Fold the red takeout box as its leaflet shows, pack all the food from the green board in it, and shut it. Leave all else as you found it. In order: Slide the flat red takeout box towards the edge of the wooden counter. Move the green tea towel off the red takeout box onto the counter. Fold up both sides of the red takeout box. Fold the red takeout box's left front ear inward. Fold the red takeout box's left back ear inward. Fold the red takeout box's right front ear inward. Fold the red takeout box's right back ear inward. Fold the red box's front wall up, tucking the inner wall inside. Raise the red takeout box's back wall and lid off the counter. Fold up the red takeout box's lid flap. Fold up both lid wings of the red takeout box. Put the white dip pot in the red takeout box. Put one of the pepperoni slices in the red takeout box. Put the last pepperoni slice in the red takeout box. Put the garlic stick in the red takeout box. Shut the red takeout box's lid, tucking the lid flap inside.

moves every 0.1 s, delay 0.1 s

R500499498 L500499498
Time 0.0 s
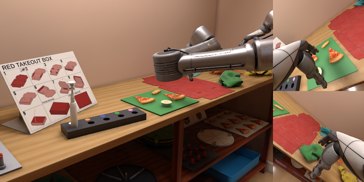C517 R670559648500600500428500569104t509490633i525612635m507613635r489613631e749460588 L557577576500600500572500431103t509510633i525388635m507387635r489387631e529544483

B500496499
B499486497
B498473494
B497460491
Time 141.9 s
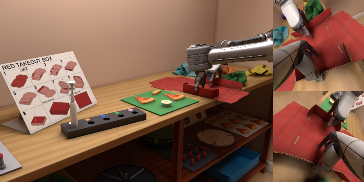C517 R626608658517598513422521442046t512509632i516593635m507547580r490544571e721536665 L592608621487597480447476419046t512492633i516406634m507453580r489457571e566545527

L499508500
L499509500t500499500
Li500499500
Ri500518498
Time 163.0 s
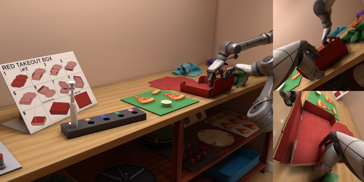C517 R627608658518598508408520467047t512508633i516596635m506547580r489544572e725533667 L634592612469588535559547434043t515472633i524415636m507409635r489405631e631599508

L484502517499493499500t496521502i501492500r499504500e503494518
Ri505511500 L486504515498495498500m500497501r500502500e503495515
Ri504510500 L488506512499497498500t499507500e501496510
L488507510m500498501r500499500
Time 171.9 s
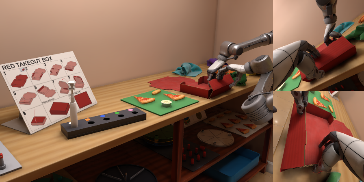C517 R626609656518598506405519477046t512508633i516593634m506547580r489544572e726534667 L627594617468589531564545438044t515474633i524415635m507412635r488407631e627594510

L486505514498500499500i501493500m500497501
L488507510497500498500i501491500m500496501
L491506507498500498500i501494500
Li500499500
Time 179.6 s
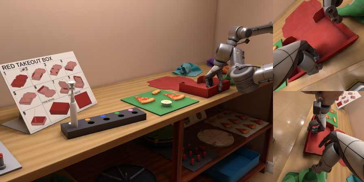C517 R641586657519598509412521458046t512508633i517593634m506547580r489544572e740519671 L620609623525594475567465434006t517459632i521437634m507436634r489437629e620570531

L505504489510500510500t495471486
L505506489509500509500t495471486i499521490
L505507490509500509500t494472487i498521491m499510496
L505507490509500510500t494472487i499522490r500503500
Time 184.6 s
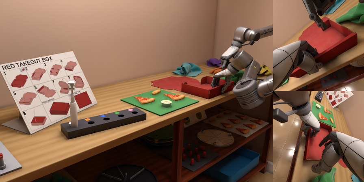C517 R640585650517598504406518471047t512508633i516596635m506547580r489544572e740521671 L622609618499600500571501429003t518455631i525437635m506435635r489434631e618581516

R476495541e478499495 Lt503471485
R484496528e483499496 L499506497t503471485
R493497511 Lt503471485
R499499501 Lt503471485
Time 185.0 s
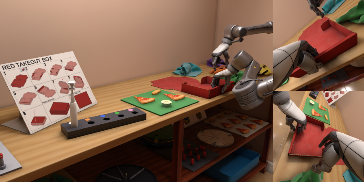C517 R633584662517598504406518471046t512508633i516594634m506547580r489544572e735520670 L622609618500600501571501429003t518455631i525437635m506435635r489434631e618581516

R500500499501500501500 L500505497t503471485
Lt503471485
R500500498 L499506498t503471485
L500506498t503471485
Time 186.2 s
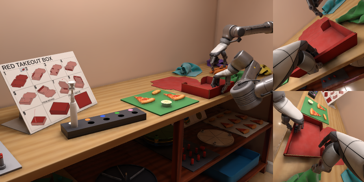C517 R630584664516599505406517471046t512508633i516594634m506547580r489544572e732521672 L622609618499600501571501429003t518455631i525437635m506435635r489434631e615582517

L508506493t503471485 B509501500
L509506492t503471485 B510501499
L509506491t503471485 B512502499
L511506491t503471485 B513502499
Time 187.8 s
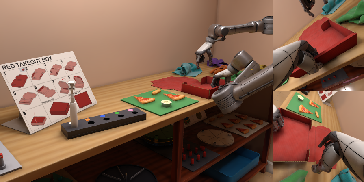C517 R610584678516599505406517472046t512508633i516594634m506547580r489544572e712521684 L622609618500600501571501429003t518456631i525437635m506435635r489434631e599591528

L514506489t503471485e504505499 B517502499
L514506490t503471485e504504499 B516502499
L513506490t503471485r500505498e505505499 B516502499
L514506490t503471485 B516502499
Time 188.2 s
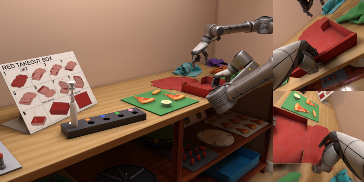C517 R604584681516599505405517472046t512508633i516594634m506547580r489544572e706521688 L622609618500600501570501429003t518456631i525437635m506436635r489435631e594592532

L513506490t502471485 B516502499
L512506490499499500500t502471485 B515502499
L512506491t502471485r500504499 B515502499
L512506491t502471485 B514502499
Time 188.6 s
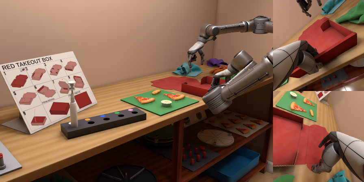C517 R598584685516599505405517473046t512508633i516594634m506547580r489544572e700521691 L622609618499600501570501429003t518456631i525437635m506436635r488435631e591595536

L511506491499499499500t502471485 B513502499
L510506492t502471485 B513502499
L509506492t502471485 B512501499
L508506493t502471485e501501499 B511501499
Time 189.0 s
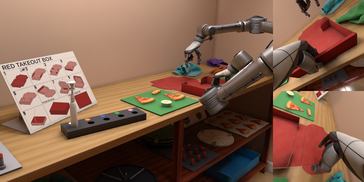C517 R594584688517599505405517473046t512508633i516594634m506547580r489544572e696521694 L622609618500600501570501429003t518456631i525437635m506436635r488435631e588597540

L508506493t502471485e495494501 B510501499
L507506494t503470484m500510495r500505498e490489502 B509502499
L506506495t503470485e488487504 B508501500
L505506495t503470484e489488503 B507501500
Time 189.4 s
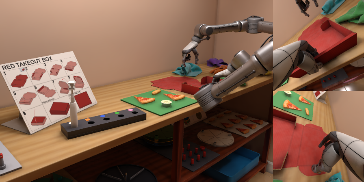C517 R590584690517599505405517473046t512508633i516594634m506547580r489544572e693521696 L622609618500600501570501429003t518456631i525437635m506436635r488435631e581592544

L504506495t503470484r500504499e491490502 B506501500
L503506496t503470485e493492501 B505501499
L502506496t503470485e495494501 B504500499
L502506497t503470485e497496500 B503500500
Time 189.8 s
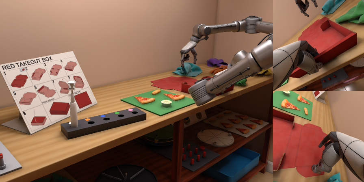C517 R589584692517599505405517473046t512508633i516594634m506547580r489544572e691521697 L622609618500600501570501429003t518456631i525437635m506436635r488434631e576588547

L501506498499499500500t503470485e498498499
Lt503470484
Lt503470484
L500505498t503470485e497498498
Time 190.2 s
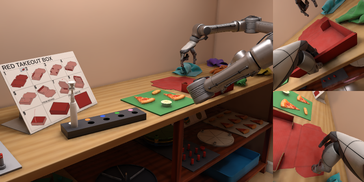C517 R588584692516599505405517473046t512508633i516594634m506547580r489544572e691521697 L622609618500600500571501429003t518456631i525437635m506435635r488434631e576587547

L500504498t503470485r500505498e496497499
Lt503471485e497498499
Lt503470485
Lt503470485
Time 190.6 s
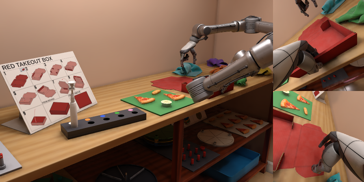C517 R588584692517599505405517473046t512508633i516594634m506547580r489544572e691521697 L622609618500600500570500429003t518455631i525437635m506435635r488434631e575586548

Lt503470485
Lt503470484
Lt503470484
Lt503471484e497498499
Lt503471484e489484503
Lt503471485e482470508
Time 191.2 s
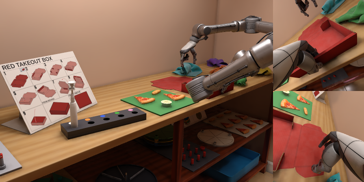C517 R588584692517599505405517473046t512508633i516594634m506547580r489544572e691521697 L622609618500600500571501429003t518455631i525437635m506435635r488434631e573583549

Lt503471485e479462510
Lt503471485e482460512
Lt503471485e484459512
Lt503471485e489468509
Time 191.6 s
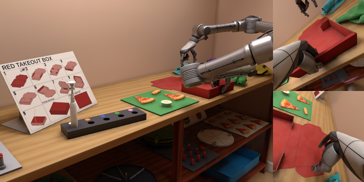C517 R588584692517599505405517473046t512508633i516594634m506547580r489544572e691521697 L623609618499600501570501429003t518455631i525437635m506435635r488434631e565565555

Lt503471485
Lt503471485
Lt503471485
Lt503471485
Lt503471485
R509509502 Lt503471485
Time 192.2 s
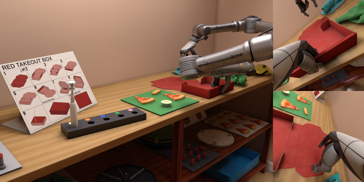C517 R588584692517599505405517473046t512508633i516594634m506547580r489544572e691521697 L622609618500600500570500429003t518455631i525437635m506435635r488434631e564561556

R522525508500499500500 Lt503471485
R527536510500498500500 Lt503471485
R522537508 Lt503471485
R513535504 Lt503471485
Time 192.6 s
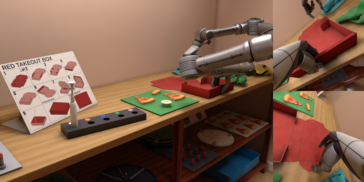C517 R597595695516599505406517471046t512508633i516594634m506547580r489544572e699527699 L623609618499600500571500429003t518455631i525437635m506435635r488434631e564561556

R504534500 Lt503471485
R500525499e493512499 Lt503471485
R500511499 Lt503471485
Lt503471485
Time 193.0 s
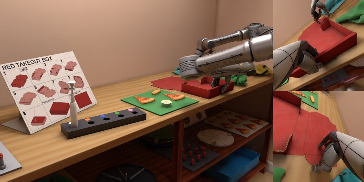C517 R599608696517598505406517471046t512508633i516594634m506547580r489544572e698531699 L622609618500600500570500429003t518455631i525437635m506435635r488434631e564562556

Lt503471485
Lt503471485
Lt503471485
Lt503471485
R500501498 Lt503471485
R500503498 Lt503471485
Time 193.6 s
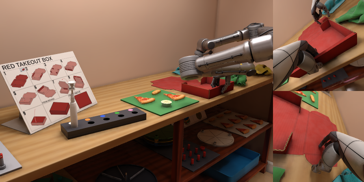C517 R599608696516599505406517472046t512508633i516594634m506547580r489544572e698532699 L622609618500600500570500429003t518455631i525437635m506435635r488434631e564562556

R500503499 Lt503471485
R500503499 Lt503471485
Lt503471485r501505499
Lt503471485
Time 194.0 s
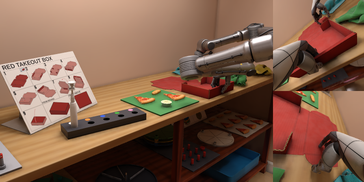C517 R599609696516599505406516471046t512508633i517592634m506547580r489544572e698532699 L623609618500600500571500429003t518455631i525436635m506435635r489434631e564562556

Lt503471485
Ri499502501 Lt503471485
L499500499499500499500t504471485e499496499
R501504499 L496484502497502497500t504471485e493484498
Ri499503500 L492467507495503495500t504471485i497521490r500506498e487462501
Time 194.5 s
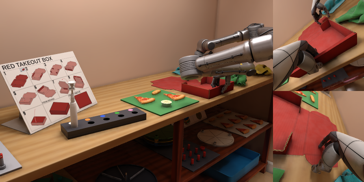C517 R598609696515599505406516471046t512508633i516592635m506547580r489544572e698532699 L622609618501600499570499429003t518455631i525437635m506435635r489434631e563559556

R502505499 L489458511492503492500t504470484e485448502
Ri500503500 L487458515490502490500t504470484e488452500
Ri501503500 L484461518488500489500t504470485
Ri502502500 L482464519487500488500t504470485
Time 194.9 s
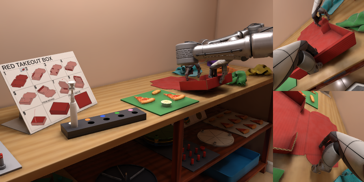C517 R598609696515599505405516472047t512508633i514594634m506547580r489544572e699532699 L618592623513598485566481427003t518455631i525437635m506436635r489435631e558540556

L481466521487500487500t504470485
Ri503500501 L480469522487500487500t504470484
R502505498500499498500i504500501 L478472525487500488500t504470484
R502506498i504499501 L476475527487500488500t504470485
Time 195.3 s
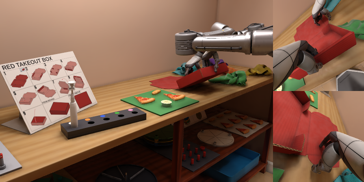C517 R598609696515599505405516472047t512508633i514595634m506547580r489544572e699532699 L611578630531589466560454434003t518456631i525437635m506436635r489435631e559530559

L475480528487500488500t504470485
Re496503499 L474484529487499488500t504471484e517481525
Ri503498501 L473487530487499488500t504471484e523478531
L473489529488500488500t504471485e529479535
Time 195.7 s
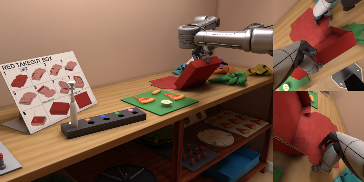C517 R598609696514599505405515472047t512508633i516595635m506547580r489544572e699532699 L601570642547572448548430447002t518455631i526436635m506436635r489434632e566522570

L476493526489500490500t504472485i496522490r500507498e535485537
Ri502498500 L478495524491500492500t504472486e543493542
L485498516494500494500t504472486e539499534
L494500506t504472486m500511495r499508497
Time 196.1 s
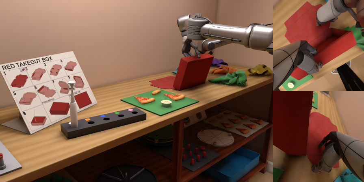C517 R598609697514599505405515472047t512508633i517595634m506547580r489544572e699532699 L591566652557553438536416460002t518454631i526436635m506435635r489434632e582518585

R503505497i501497501 L498500501500500501500t504472486
L500500499t504472486r500508497
Lt504473486
Lt504473486
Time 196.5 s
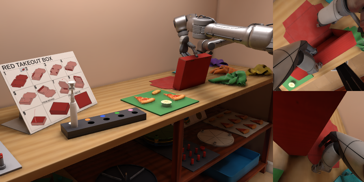C517 R598609696514599505405515472047t512508633i516595635m506547580r489544572e699532699 L591566653558552437535414461002t518454631i526436635m507435635r489434632e583518586

Ri502496500 Lt504473486
Lt504473486
Lt504473486
R503506498 Lt504473486
Ri502496501 Lt504473486
Lt504473486
Ri502496501 Lt504473486
Lt504473486i496523489
Ri502495501 Lt504473487
R502498504500501497500
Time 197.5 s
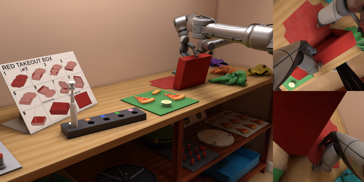C517 R598609696514599505405515471046t512508633i516594634m506547580r489544572e699532699 L591566653557552437535415461002t518455631i530437635m507436635r489434632e583518586

R502482513500503497500
R500467520501505498500t501503497i499497496 Lt505471486r500508497
R499460521501508499500t502506493i499496492 Lt506469484i490520491r500506497
R499459519500511500500t502509491i498494490 Lt507467482i490518492m499508496r500506498
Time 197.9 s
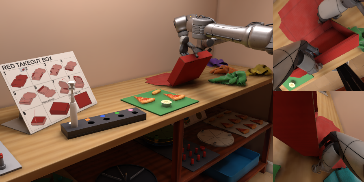C517 R598600703517599504404517477041t512511631i517588633m506547580r489544572e700527699 L591566654557552437536415462003t517458633i531440634m507437635r489436631e583518586

R498460518500514500500t501504495i499498495e498480499
R498461519501515499500t501503496i500498496 Lr500504499
R497461519501515499500
R498470514500511500500t500502499i501500500
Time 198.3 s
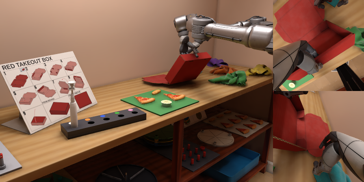C517 R597583712518598500402518498032t514517623i516583624m506547580r489544572e700518699 L591566653557553437535415461003t518457632i521437635m506437634r489438631e582518586

R500485506500505500500t500505502i501494499m500500499r500500499
Rt500500501i500499500m500500501r500499500
Rt500501500i500498499m500500501
Rt500499498i499503500
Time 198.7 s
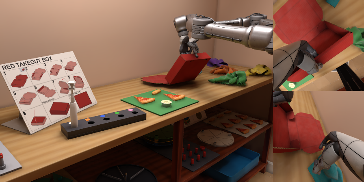C517 R597577715517598499402518505028t514520624i517580623m506547581r489543572e700517698 L591566654557553437535415461003t518457632i521437635m506437634r489438631e582518586

hold
R499498498500501500500r500501500 L502499496501500501500
R494490499500506500500 L508500489504500504500e483493486
R489481499501510500500 L516501480508500507500e468486469
R485475499501513500500 L520502473510500509500e467485465
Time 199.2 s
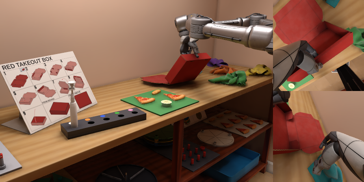C517 R595575716517598498402518511030t515519622i516582623m506547581r489544572e698515698 L593567651555558439539418457003t518457632i521437635m506437634r489438631e574515578

R483471500500515500500 L523505471512499511500
R482473500501516501500 L526509471513499512500
R480483498502516502500 L527512471513500512500
R477497495504515504500 L525514472513500512500t506470484i501523489
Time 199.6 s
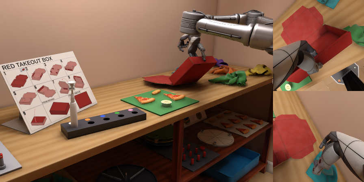C517 R587564716516599495407517533030t515519622i516582623m506547581r489544572e690511696 L603571640543577452552436444003t518456631i521436635m506437635r489438631e562510563

R473514491508512507500 L523518473513500511500
R470526488511510509500 L522521474513500511500
R468533486511510509500e478524496 L521524475513500512500
R474529487509508508500e480524496 L519527477513500512500t504471485i504524489m500509496
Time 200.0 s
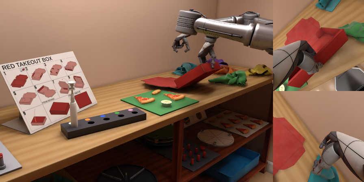C517 R575571713506600504414503551030t515519622i516582623m506547581r489544572e682517695 L612580630528591469562459433002t518455631i518436635m506437634r489440630e558512557

R486516491506504505500e488514497 L518530479513500512500t504471485
Re496507499 L517532481513500511500t504471485
L516534483512500511500t504471485
L514536486511500510500t504471485i500524489
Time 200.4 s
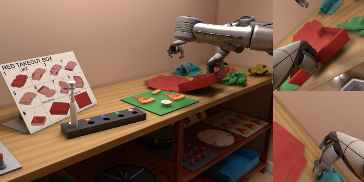C517 R569577711500599511417494555030t515519622i516582623m506547581r489544572e680521694 L618594622511599488567484427002t518455631i522436635m506437635r489438631e559522560

L511541489509500508500t504471484
L507536492506500505500t504471484e506532507
L503520495t503470484i504525488r500501500e502516502
Lt503470484m501508496
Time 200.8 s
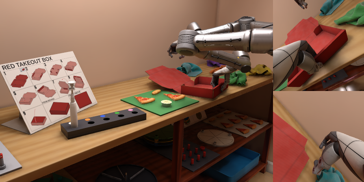C517 R569578711500599511417494555030t515519622i516582623m506547581r489544572e680522694 L622609619500600500568500426002t518456632i518436635m505438634r489440630e562535564

Lt503470484
Lt502471485i500523490m500507497r500503499
Lt503470484
Lt503470484i496520491
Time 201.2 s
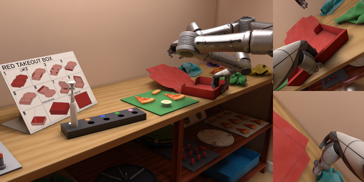C517 R569577710500599511417494555030t515519622i516582623m506547581r489544572e680522694 L622609619500600500568500427003t518457632i529437635m506438634r489440630e562536564

R492502496499498499500 Lt504468483i492512495r500506498
R475508489498494497500e472503489 Lt504467483i493512495
R461513484498490496500e458505482 Lt504468483i496516493
R456514482498489496500 Lt504468483
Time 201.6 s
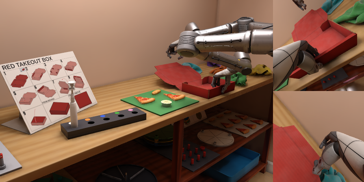C517 R562580708503600508413498550030t515519622i516582623m506547581r489544572e670522690 L623609619500600500567500426003t517457632i526438635m506437634r489437631e562535564

R461516484497491496500 Lt504468484
R470518489498493496500 Lt504468483
R478522495499495497500 Lt504468483
R486525500499498498500 Lt504468483r500507497
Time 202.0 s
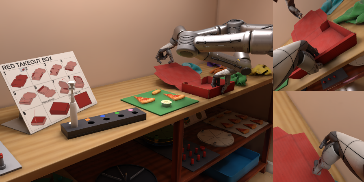C517 R547588703509599505408506539030t515519622i516582623m506547581r489544572e654528680 L622609619500600500567500426003t517457632i527438635m506437634r489437631e562535564

R495523500 Lt504468483
R505515496 Lt505468483
R512507491501500502500 Lt505468483
R514503489e516501511 Lt505468483
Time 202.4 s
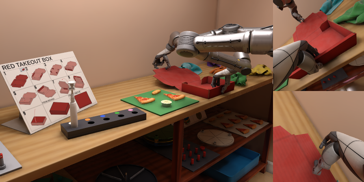C517 R546597702510599504408507538030t515519622i516582623m506547581r489544572e654532680 L622609619500600500567500426003t517457632i527438635m506437634r489437631e562535564

R513502491502500505500e517501512 Lt505468483
R509498494505499510500e523505515 Lt505468483m500507497
R506495496506499515500i500499500e526510515 Lt505468483
R506494496506499516500e525519513 Lt505468483
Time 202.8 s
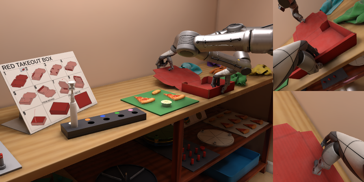C517 R550597699498599510407495537030t515520622i516585624m506547581r489544572e665534687 L622609619500600500567500426003t517457632i527438635m506437634r489437631e562535564

R505492496507498517500i501496499e527521511 Lt505468483
R506495495507498517500 Lt505468483
R507495495507498517500i501495499 Lt505468483
R508495494507498517500i501494498 Lt506468483
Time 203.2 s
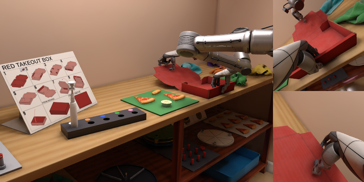C517 R551593698475595520411469533030t515520621i516586624m506547581r489544572e676543692 L622609619500600500567500426003t517457632i527438635m506437634r489437631e562535564

R512495492507499515500i500493498 Lt506467482
R516493488506499513500t499497502i500492498 Lt506467482
R518495486505499510500i501490498
R519500486503500506500i501489498
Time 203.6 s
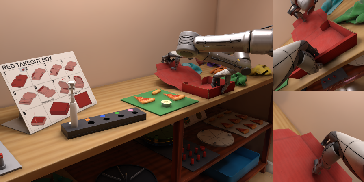C517 R556589695456586527418449528030t515521622i516586624m506547581r489544572e686554693 L622609619500600500567500426003t517457632i527438635m506437634r489437631e562535564

R518503491502501503500i501490499e514509501
R517504499501503501500t500500499i501488498m500500499
R517504507500505500500t500501499i502486497
R517502511500506500500i502485496
